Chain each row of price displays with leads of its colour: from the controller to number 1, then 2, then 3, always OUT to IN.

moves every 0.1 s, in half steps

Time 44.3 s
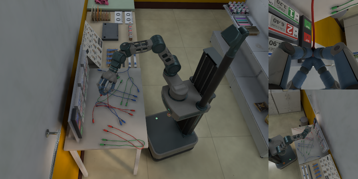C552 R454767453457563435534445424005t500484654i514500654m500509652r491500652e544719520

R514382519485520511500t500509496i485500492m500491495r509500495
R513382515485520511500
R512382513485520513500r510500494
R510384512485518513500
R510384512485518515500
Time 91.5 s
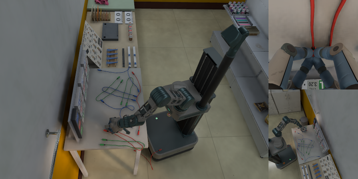C552 R464839426447580528417458464004t500486656i514500656m500509654r491500653e544735421

Rt500520488i471500480m500477484r523500484
Rt500522485i467500476m500473480r526500480
Rt500525483i464500472m500470476r530500477
Rt500527481i461500468m500467473r533500473
hold
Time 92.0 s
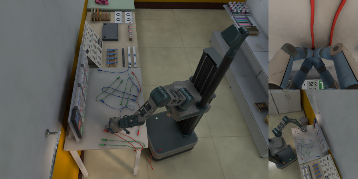C552 R464839426447580528417458464003t500487656i514500656m500508653r491500653e544735421

Rt500525483i463500471m500470476r530500476
Rt500520487i469500479m500477483r523500483
R500498502t500515492i477500486m500484490r516500490
R499494504t500513492i479500487m500486491r514500491
R497490516t500512493i481500489m500488492r512500492
R494486527r513500492
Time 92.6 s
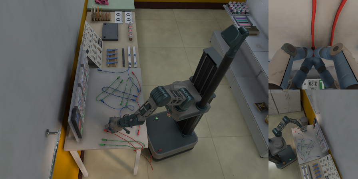C552 R464839426447580528417458463004t500486656i514500656m500509654r491500654e544734422

R490488547500502500500
R487490563
R483492578e491490543
R485494583500502500500
R486500575
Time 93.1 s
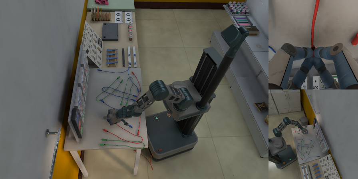C552 R461836444447580529417458465004t500486656i514500656m500509654r491500654e542731431

R487508563t500515491i477500486m500483489r517500489
R490510545t500518489i473500482m500479486r521500486
R496512528500502500500t500521487i469500478m500475482r525500482
R499512514t500524484i465500474m500472478r528500478
R499510506t500526482i462500470m500469474r531500474
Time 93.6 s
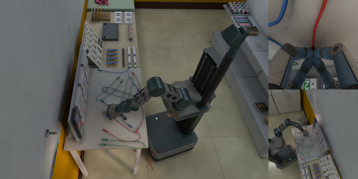C552 R459839454448580529416458466003t500486656i514500656m500508653r491500653e538731437

Rt500527481i461500468m500468473r533500473
Rr532500473
hold
hold
hold
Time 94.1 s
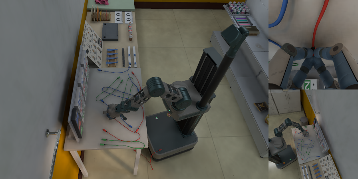C552 R459839454448580529416458466003t500487656i514500656m500508653r491500653e538732437

Rt500525483i464500471m500471476r529500476
Rt500512491i479500485m500486489r515500489
Rt500496499i501500498m500507501r493500501
Rt500488501i511500501m500517504r484500504
Rt500487502i513500502r484500504
Rt500488503i514500504
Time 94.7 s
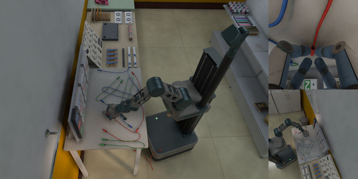C552 R459839454448580529416458466024t500477656i521500656m500520656r480500656e538732437

Rt500496502i506500502
Rt500498501i502500501r498500501
hold
hold
R500500500
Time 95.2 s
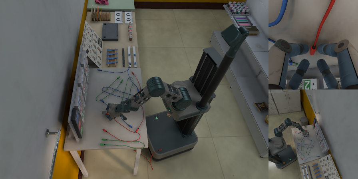C552 R459839454448580529416458466032t500474657i525500657m500525657r474500657e538732437

R500496500
R500486498t500499501
R502472490498498498500
R501462474497496495500t500501500
R502458451496494491500i499500500
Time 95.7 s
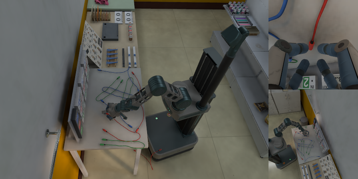C552 R459834452449581528416459465033t500473658i526500658m500525657r474500658e541728437

R499456426493490486500
R498458402492488482500
R497464391490486481500
R498470393492486482500
R498476414493488484500
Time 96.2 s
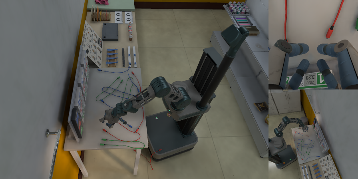C552 R459824427459589517415468459032t500474658i525500658m500525657r474500658e543725431

R498484440494492489500
R499492467495496493500
R501496486
hold
hold
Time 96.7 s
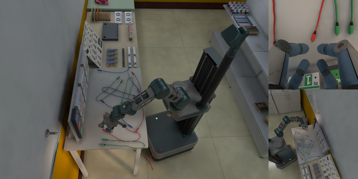C552 R460821418463592513415472456032t500474658i525500658m500525657r474500658e542726429

hold
R496516501505508507500
R491534502509518516500
R488554499513526525500
R485564501514532530500
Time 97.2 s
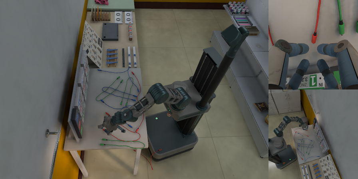C552 R457829419455586524413464466032t500474658i525500658m500525657r474500658e541731424

R488558499513526523500e489570447
R494546501509516514500
R498532502505506507500
R500524502
R500514500
